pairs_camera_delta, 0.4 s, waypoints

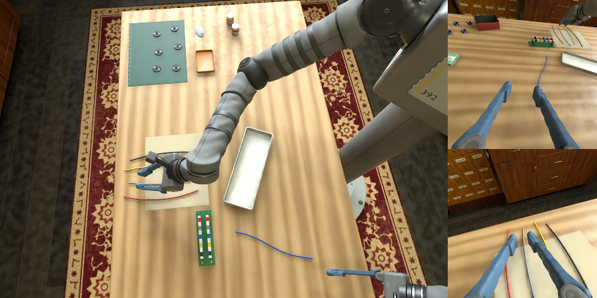R -245 94 871, -77 21 60, 3 -93 36, 24. L 277 348 717, -75 16 64, 11 -93 36, 51. Camera 1703, 1 -36 -93

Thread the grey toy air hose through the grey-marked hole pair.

R: position x=-2 y=+3 z=+6 rotation rx=-0.2 ry=+0.1 rz=-0.1 | L: position x=+0 y=+0 z=+0
